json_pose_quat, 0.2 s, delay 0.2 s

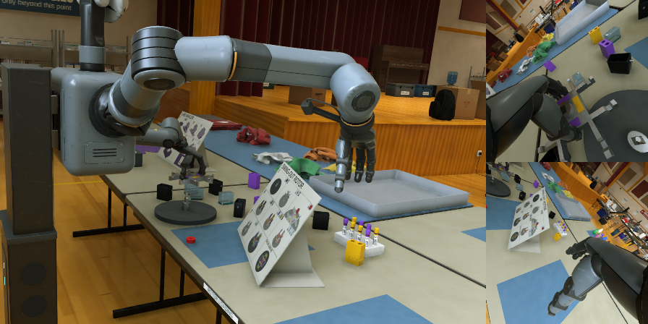R 441 -557 1182, -1 0 -100, 84 54 -1, 96, tips 17 -13 122, 29 106 123, 6 107 125, -18 107 121. L 543 403 931, 0 0 -100, -97 -23 0, 70, tips 17 -4 124, 28 -91 125, 6 -91 125, -14 -43 56. Base. Camera -249 -1249 1425, 51 83 -23, 86 -51 8
{"right": {"position": [0.441, -0.557, 1.182], "rotation": [0.003, -0.479, -0.878, 0.002], "gripper": 0.096, "thumb": [0.017, -0.013, 0.122], "index": [0.029, 0.106, 0.123], "middle": [0.006, 0.107, 0.125], "ring": [-0.018, 0.107, 0.121]}, "left": {"position": [0.543, 0.403, 0.931], "rotation": [0.002, 0.783, -0.622, -0.001], "gripper": 0.070, "thumb": [0.017, -0.004, 0.124], "index": [0.028, -0.091, 0.125], "middle": [0.006, -0.091, 0.125], "ring": [-0.014, -0.043, 0.056]}, "base": [0.000, 0.000, 0.000]}

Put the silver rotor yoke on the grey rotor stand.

{"right": {"position": [0.441, -0.558, 1.182]}, "left": {"position": [0.540, 0.399, 0.932], "rotation": [0.003, 0.772, -0.636, -0.001], "gripper": 0.056, "thumb": [0.020, -0.047, 0.116], "index": [0.026, -0.068, 0.123], "middle": [0.006, -0.069, 0.121], "ring": [-0.013, -0.043, 0.056]}}
